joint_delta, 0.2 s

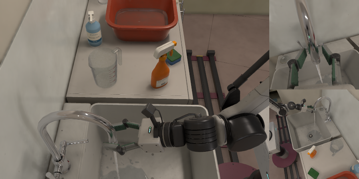R joints -11 17 155 -39 29 43, 657 41 1094, 92 -14 -38, -15 -99 0, 44. Torso joints 360. Camera 584 373 1734, 1 -62 -79, -100 -1 0

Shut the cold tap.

R500500500502500498500
